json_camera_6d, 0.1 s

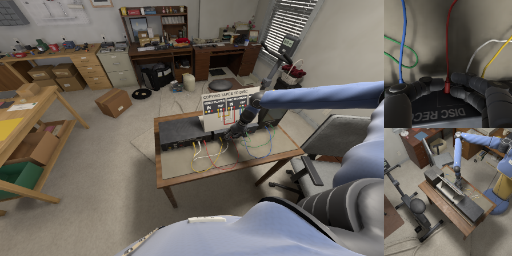R 291 76 951, -15 60 79, -97 6 -23, 11, tips 0 -18 158, 15 15 159, -15 16 159. Base. Camera 808, 0 -66 -75
{"arm": {"position": [0.291, 0.076, 0.951], "rotation": [0.185, 0.801, -0.569, -0.971, 0.060, -0.231], "gripper": 0.011, "thumb": [0.000, -0.018, 0.158], "index": [0.015, 0.015, 0.159], "middle": [-0.015, 0.016, 0.159]}, "base": [0.000, 0.000, 0.000]}

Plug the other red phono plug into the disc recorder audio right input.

{"arm": {"position": [0.290, 0.075, 0.950], "rotation": [0.183, 0.801, -0.570, -0.971, 0.058, -0.230], "gripper": 0.024, "thumb": [0.000, -0.024, 0.159], "index": [0.015, 0.022, 0.160], "middle": [-0.015, 0.025, 0.160]}, "base": [0.000, 0.000, 0.000]}
